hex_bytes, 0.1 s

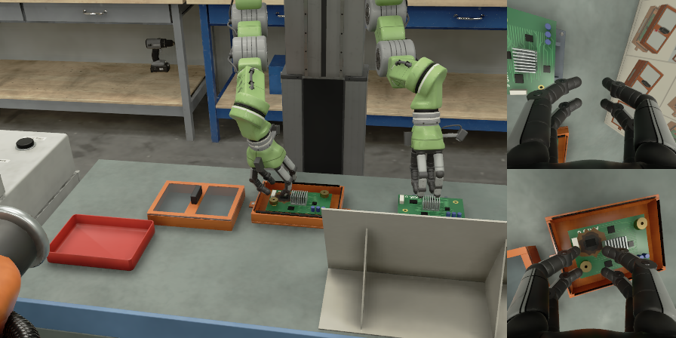R 19 844 1362, 23 95 21, 91 -13 -40, 29, tips 19 -23 147, 18 23 146, -18 22 147, -18 -22 147. L 357 781 1217, 0 93 -36, -4 -36 -93, 28, tips 18 22 147, 18 -22 147, -18 -22 147, -18 22 147. Base. Camera 917, -3 50 86, 100 5 0

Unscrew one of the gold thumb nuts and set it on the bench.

7FF7F57FF822800A8EC3A800800800800800800800800800800800800800800800800800800C6A800800800800800800800800800800800800800800800
